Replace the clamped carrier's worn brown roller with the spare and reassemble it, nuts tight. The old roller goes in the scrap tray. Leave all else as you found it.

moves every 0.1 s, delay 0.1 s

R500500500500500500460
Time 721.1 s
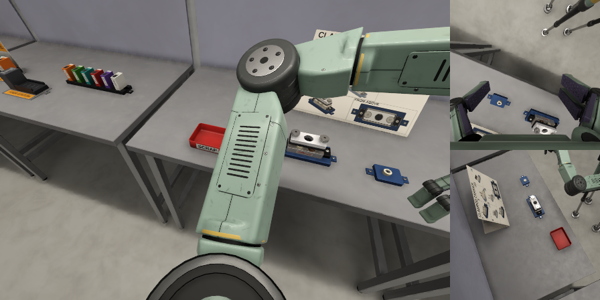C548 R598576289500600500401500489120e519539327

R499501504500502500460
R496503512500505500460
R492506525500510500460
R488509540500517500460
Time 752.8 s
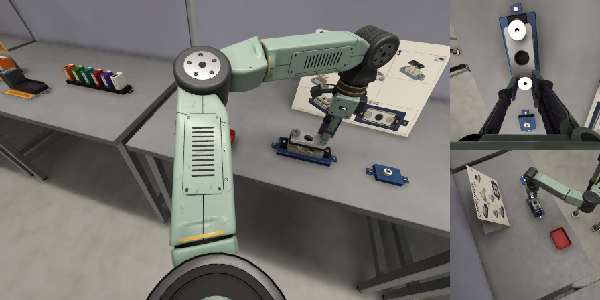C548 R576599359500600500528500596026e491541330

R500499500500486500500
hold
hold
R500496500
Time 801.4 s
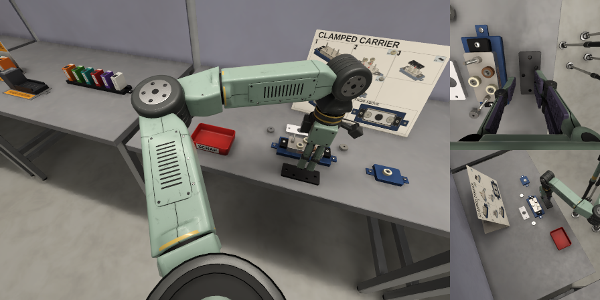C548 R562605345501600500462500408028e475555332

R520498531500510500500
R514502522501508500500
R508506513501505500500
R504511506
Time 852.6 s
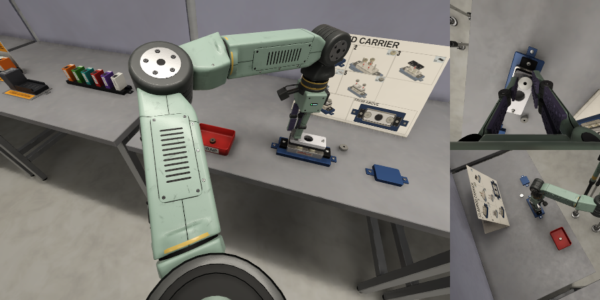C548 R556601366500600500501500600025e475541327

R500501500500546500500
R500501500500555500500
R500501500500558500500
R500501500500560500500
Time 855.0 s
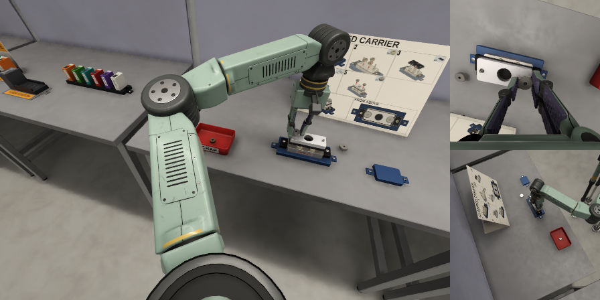C548 R556600366500600500405500531025e474558332

R500501500500544500500
R500501500500529500510
R500501500500514500508
hold
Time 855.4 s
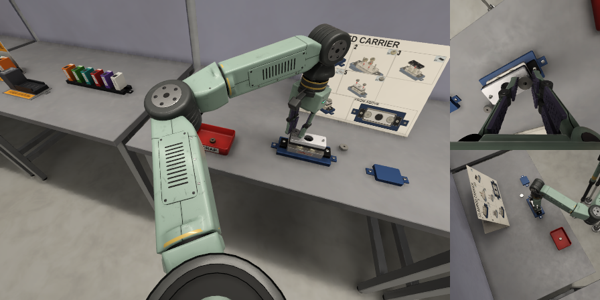C548 R556601366500600500436500577028e475560333

hold
R500500500500497500500
R500500500500482500500
R500500500500464500500
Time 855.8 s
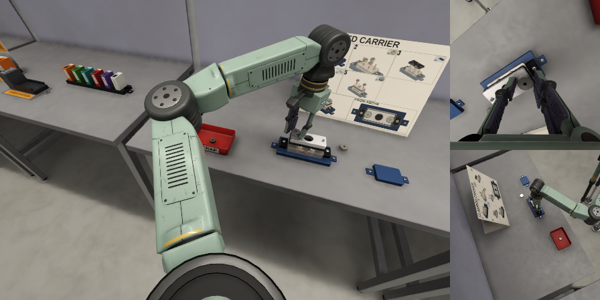C548 R556601365500600500434500575034e475559333

R500499500500451500500
R500500500500444500500
R500500500500442500500
R500500500501440500500
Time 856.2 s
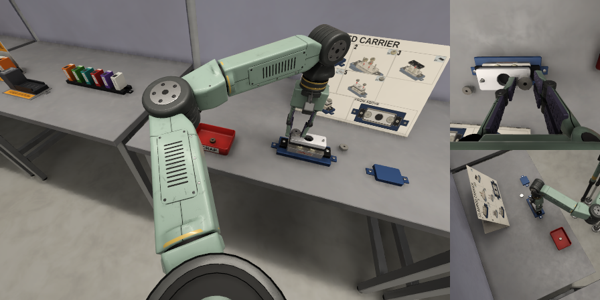C548 R556601365500600500401500512034e474556332

R500500500500441500500
R499500500500440500500
R499500500500440500500
R500500500500441500500
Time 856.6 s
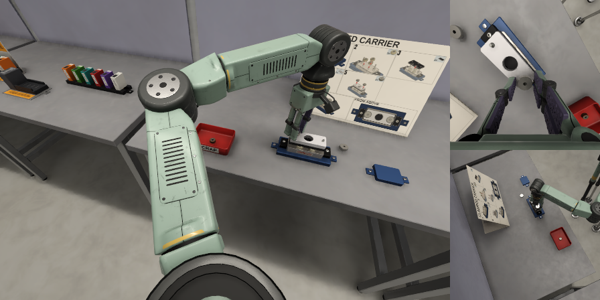C548 R556601365500600500427500431034e474551330

R500500500500441500500
R500500500500441500500
R500500500501442500500
R500499500501441500500e499496498
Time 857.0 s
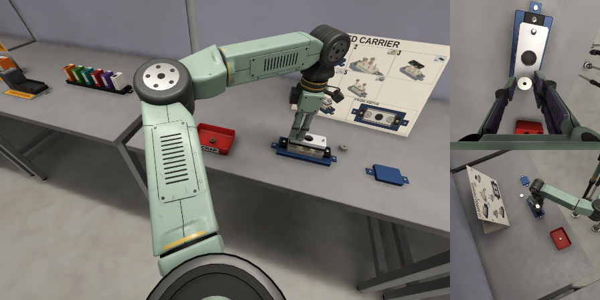C548 R556601365500600500505500400034e474545328

R500500500500440500500
R500500500500441499500e500499500
R500500500500441500500e499503501
R500500500500440500500
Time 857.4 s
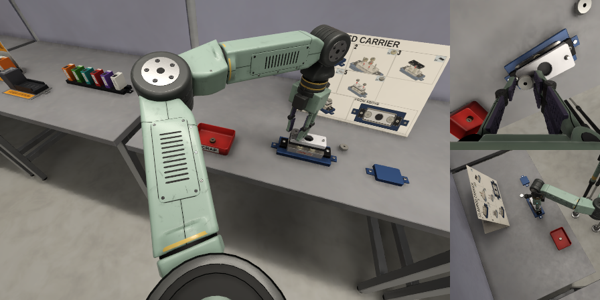C548 R556601365500600500579500439034e474545328

R500500500500440500500e500502501
R500499500500442500500e500502501
R500500500500441500500e500498499
R500501500500441500500e500502501
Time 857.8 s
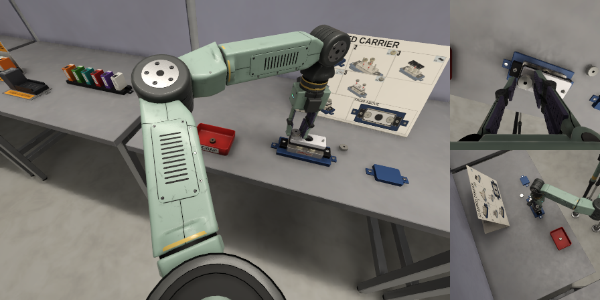C548 R556601365500600500598500521034e474545328

R500500500500440500500
R500500500500440500500e501497499
R500500500500440500500e500502500
R501500500500444500466
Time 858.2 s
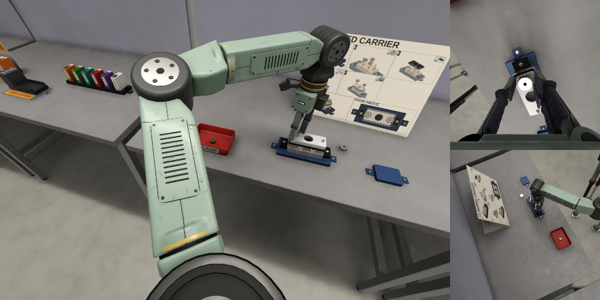C548 R556601366500600500546500589034e474545328

R500500500500461500500
R500499500500480500500
R500500500500493500500
R500500500500498500500
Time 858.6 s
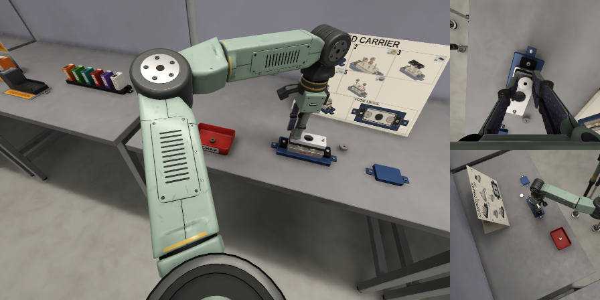C548 R556601365500600500499500600026e474543327

hold
hold
hold
hold
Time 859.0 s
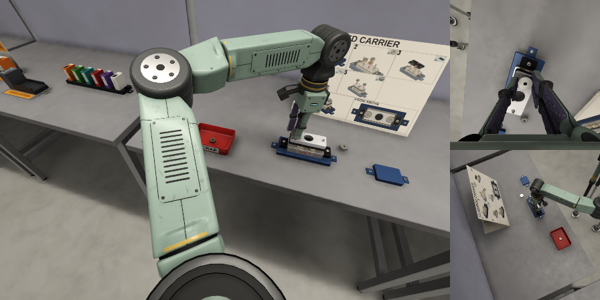C548 R556601365500600500499500600026e474543327

R500500500500515500500
R500500500500532500500e498511504
R500500500500546500500
R500500500500555500500
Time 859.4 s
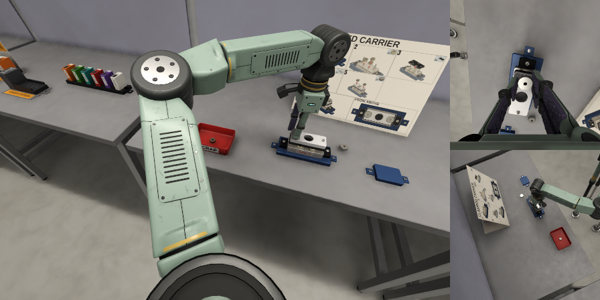C548 R556601365500600500529500596025e474547329

R500500500500558500500
R500500500500559500500
R500500500500558500500
R500500500500559500500
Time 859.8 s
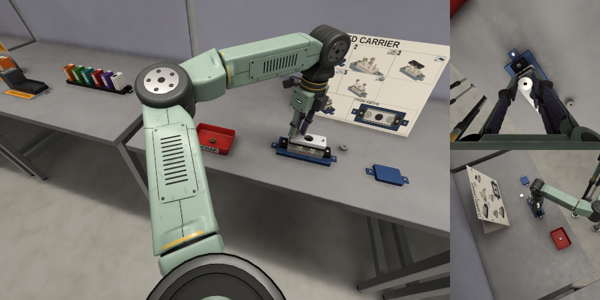C548 R556601365500600500591500542025e474551330

R500500500500560500500
R500500500500559500500e501514504
R500500499500560500500
R500500499500559500500e501502501
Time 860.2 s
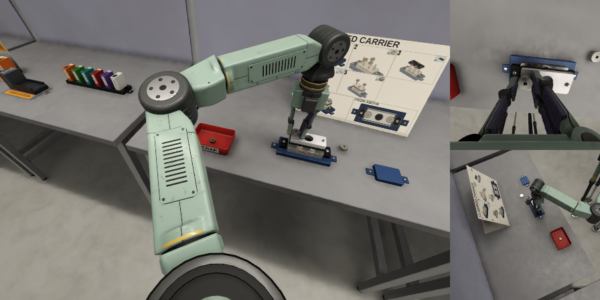C548 R556601366500600500591500458025e474557332

R500500499500559500500e500495499
R500500499500560500500
R500500499500559500500
R500500499500559500500e500496499
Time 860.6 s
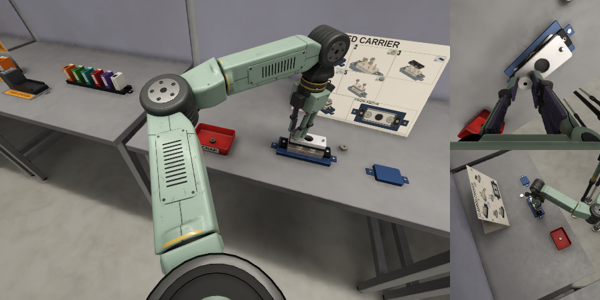C548 R556601366500600500527500404025e474557332

R500500499500560500500
R499500499500559500500
R499500499500559500500
R499500499500559500500e498494498
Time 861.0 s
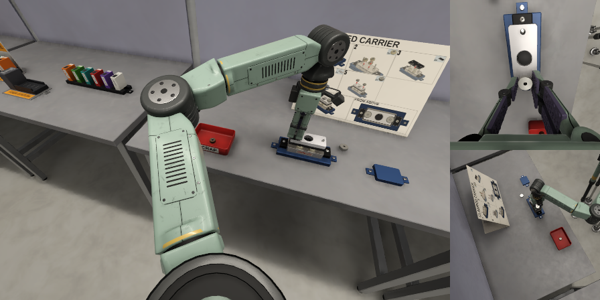C548 R556601366500600500444500417025e474558332

R499500499500558500500
R499500499500560500500
R499500500500559500500
R499500500500559500500e499494498
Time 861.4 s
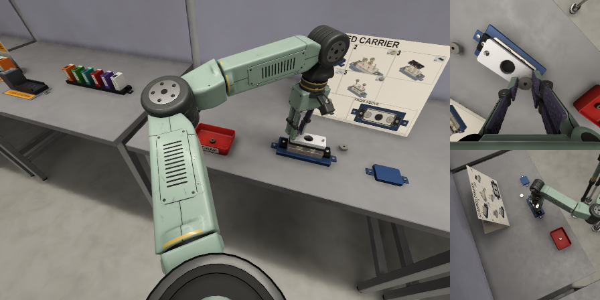C548 R556601365500600500401500489025e474558332

R499500500500558500500
R499500500500555500500e500499500
R499500500500544500500
R499500500500528500510
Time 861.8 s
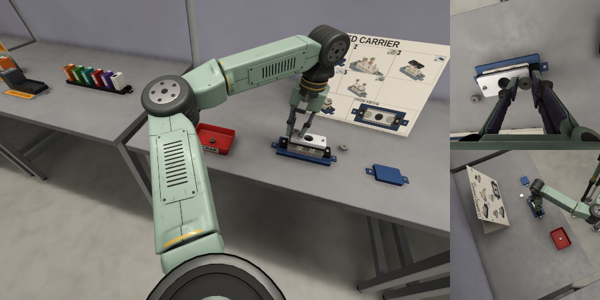C548 R556601365500600500424500565025e474557332

R499500500500515500508
hold
hold
R501500500500496500500
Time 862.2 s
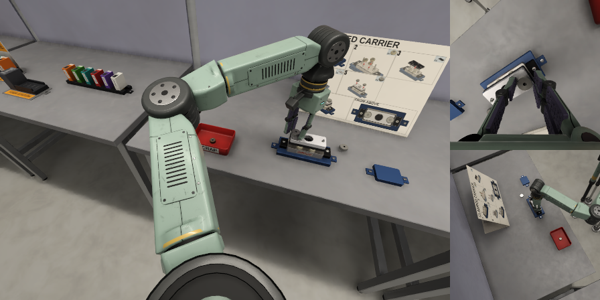C548 R556601365500600500438500578034e474558332

R501500500500481500500
R500500500500464500500
R500500500500451500500
R500500500500444500500
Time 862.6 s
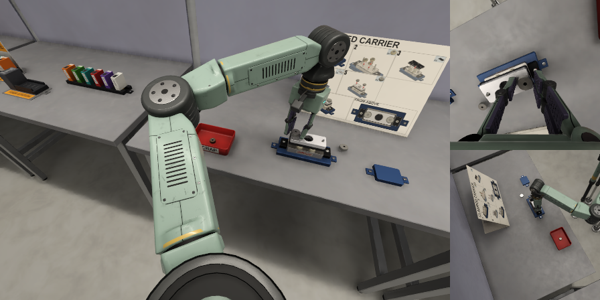C548 R556601365500600500414500551034e474555331

R500500500500442500500
R500500500500440500500
R500500500500441500500
R500500500500441500500
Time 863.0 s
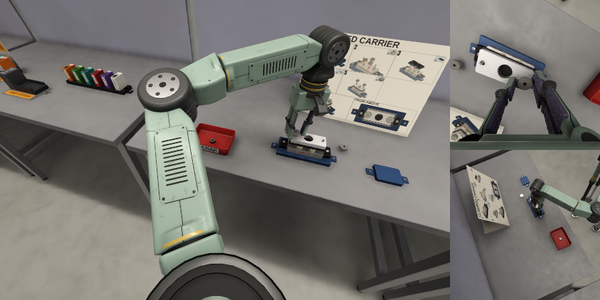C548 R556601365500600500405500468034e474551330

R499500500500441500500
R500500500500440500500
R500500500500441500500
R500499500500441500500e500498499
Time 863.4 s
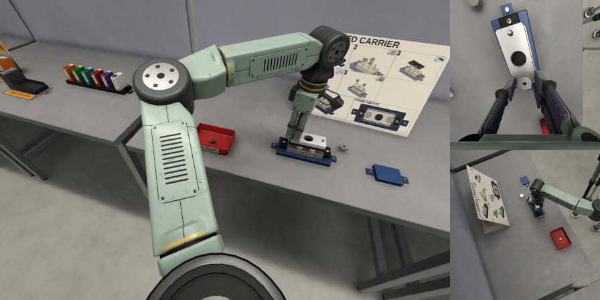C548 R556601365500600500462500407034e474545328

R500500500500440500500
R500500500500440500500e499501500
R500500500500441500500e499502501
R500500500500442500500
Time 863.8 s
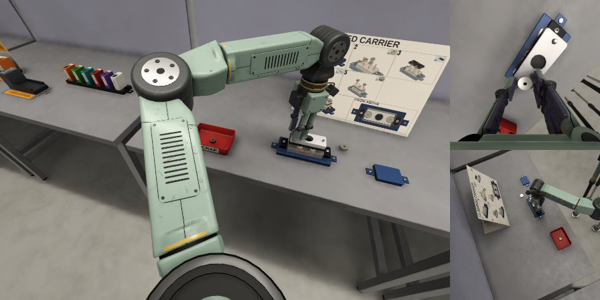C548 R556601365500600500547500412034e474546328

R500500500500441500500e500500500
R500500500500441500500e500501500
R500500500500440500500e501498499
R500500500500440501500e501502501
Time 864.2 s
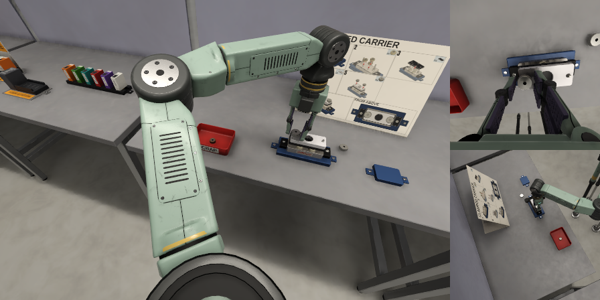C548 R556601365500600500598500478034e474545328

R500499500500440500500
R500500500500441500500e501501501
R499500500500440500500e500503501
R500500500500442500500
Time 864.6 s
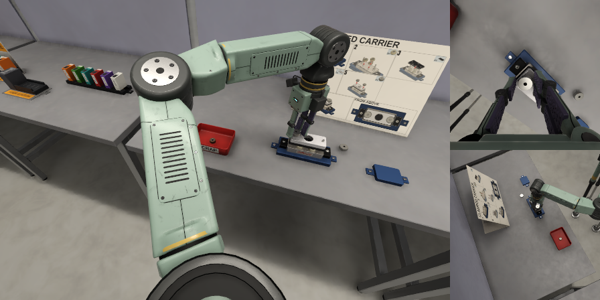C548 R556601365500600500579500561034e474546328

R500500500500440500500
R500500500500444500466
R500500500500461500500
R500500500500479500500
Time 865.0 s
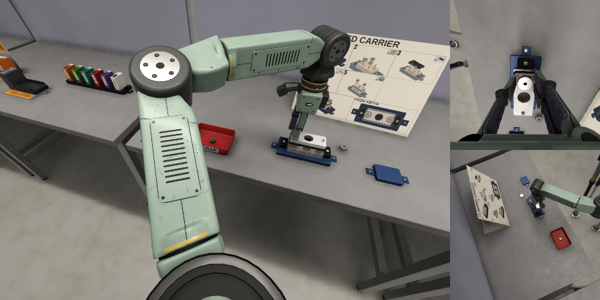C548 R556601366500600500510500600029e475540326

hold
hold
R500500500500500500500
hold
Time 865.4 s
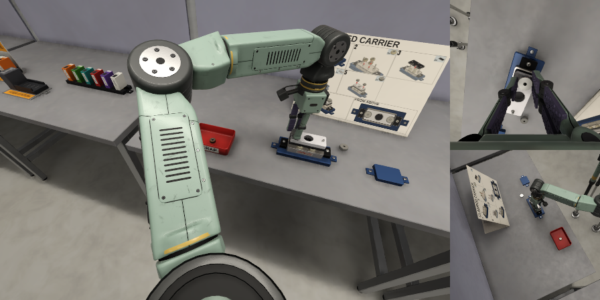C548 R556601365500600500499500600026e475540326

R500500500500502500500
R500500500500515500500
R500500500500531500500
R500500500500545500500
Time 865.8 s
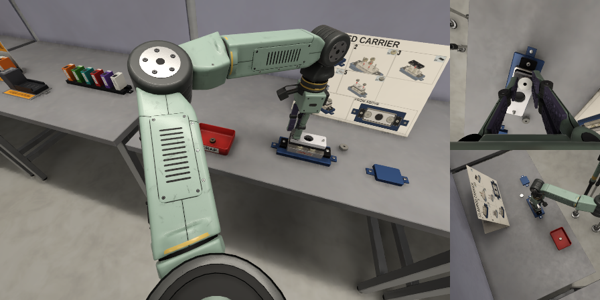C548 R556601366500600500514500599026e474541327

R500500500500553500500e498517507
R500500500500557500500
R500500499500558500500
R500500499500557500500
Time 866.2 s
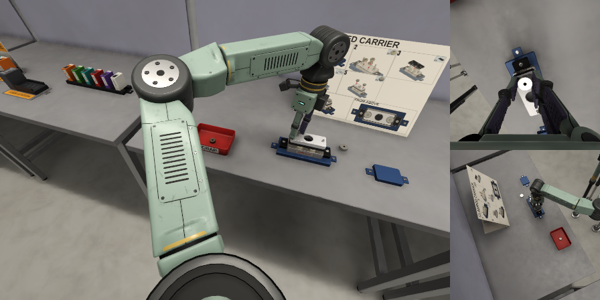C548 R556601366500600500579500561026e474548329

R500500499500557500500
R500500499500557500500
R500500499500559500500
R500500499500558500500
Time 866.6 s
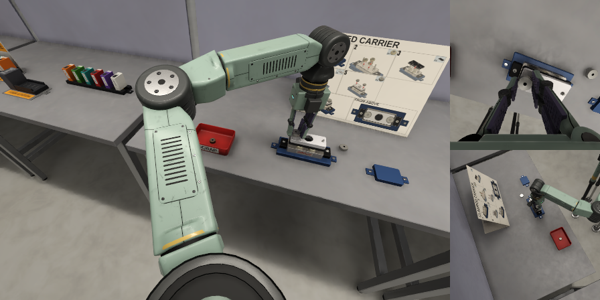C548 R556601366500600500598500482026e474553331

R500500499500558500500
R499500499500557500500
R499500499500557501500
R499500499500558501500e501500500
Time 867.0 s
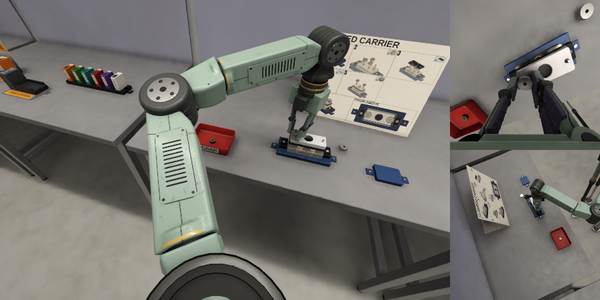C548 R556601366501600500552500415026e474557332

R499500499500558500500
R499500500500557500500
R499500500500557501500
R499500500500554501500e500492498
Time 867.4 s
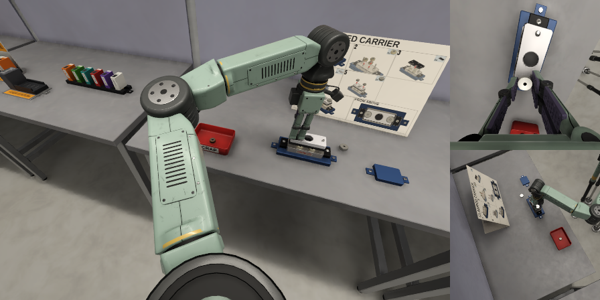C548 R556601365501600500472500404026e474558332

R499500500500552500500
R499500500500548500500
R499500500500544500500
R499500500500540500500
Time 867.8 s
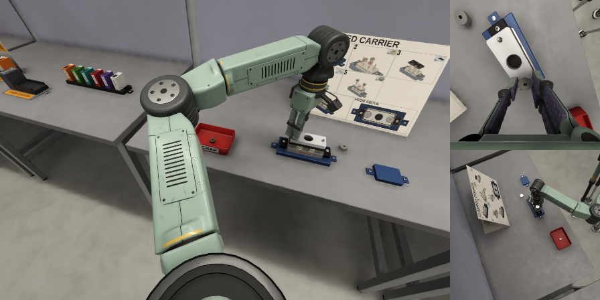C548 R556601366501600500416500446026e474557332

R499500499500536500500e500499500
R500500500500533500500e500490498
R499500500500528501500
R499500500500524501500
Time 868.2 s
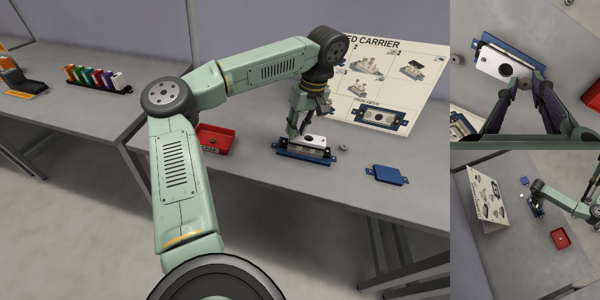C548 R556601366501600500400501493026e474556332

R499500500500521500500
R499500500500518500500
R499500500500514500500
hold
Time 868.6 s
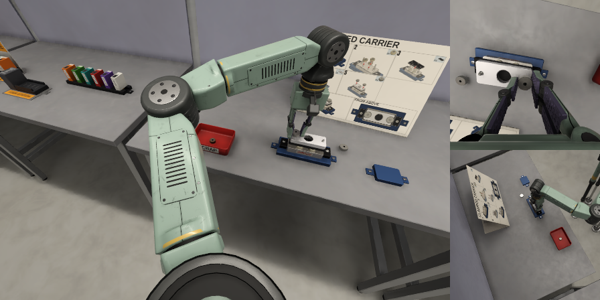C548 R556601365500600500402500520026e474557332

hold
hold
R500500500500501500512
hold
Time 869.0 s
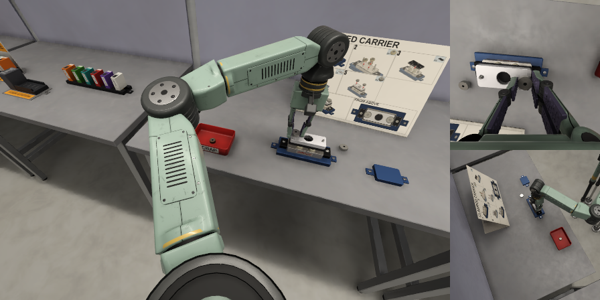C548 R556601365500600500403500524026e474557332

hold
R500500500
hold
hold
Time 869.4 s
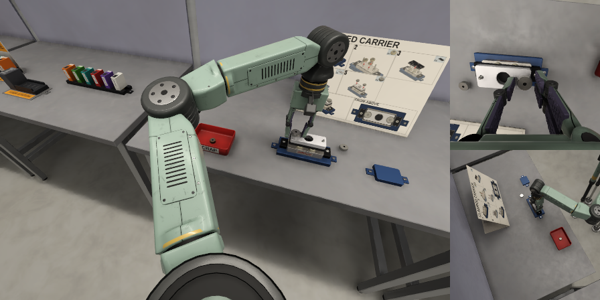C548 R556601365500600500403500524038e474557332

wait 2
R500493500
R500487500500500500503
R501486500
R503491500500497500500
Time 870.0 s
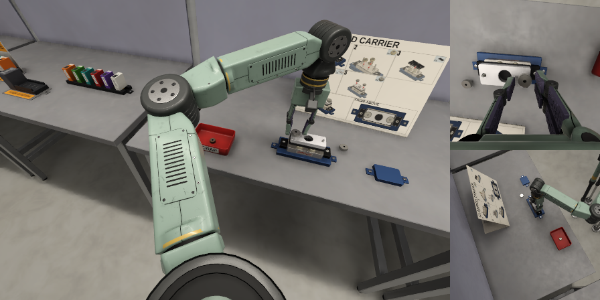C548 R556597366500600500403501524041e475555332

R511496500500485500500
R521499500500471501500
R531500500500456501500
R538500500500447500500
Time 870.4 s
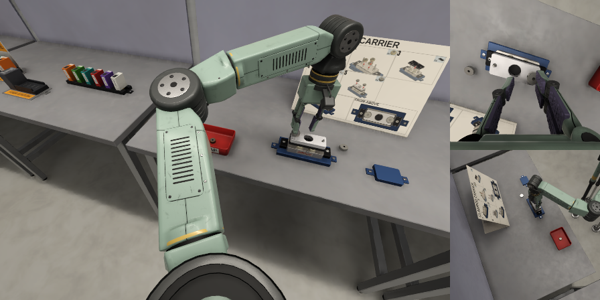C548 R564596366500600500401500486041e482552333

R541500499501441500500
R541501500501441500500
R542507500501440500500
R542515500501441499500
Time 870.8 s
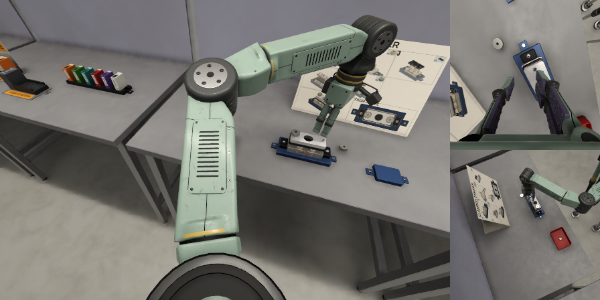C548 R582597366499600500447499415041e499549333

R541524500501442499500
R540529500500443499500
R534526500500451499500
R525519500501464500500
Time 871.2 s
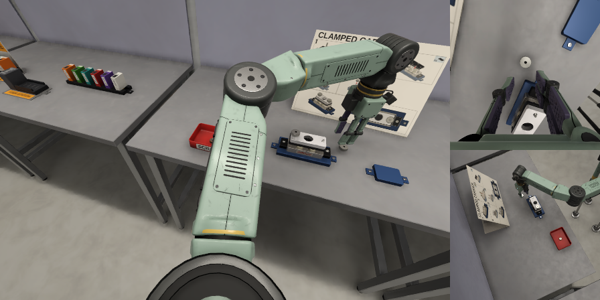C548 R598608365500600499523499403041e514552332

R513511500501480500500
R505505500
R500502500500498499500
R500501500
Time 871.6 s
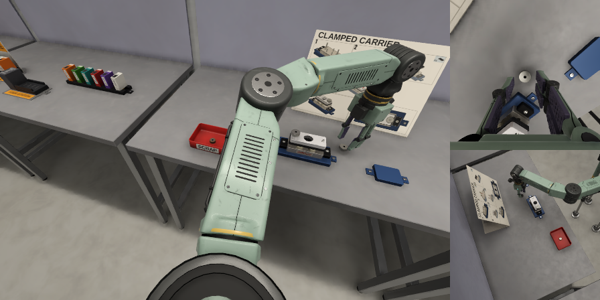C548 R602611365500600500541500409041e518553332

hold
hold
hold
R500507500
R500513500
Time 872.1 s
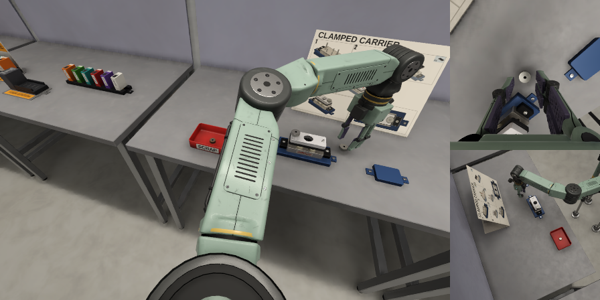C548 R602611366500600500541500409041e518554332

R500517500
R500515500
R500510500
R500505500
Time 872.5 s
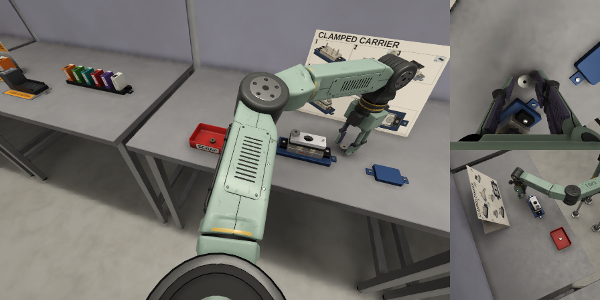C548 R602617365500600500541500409041e517556333

hold
hold
R500500500500500500460
hold
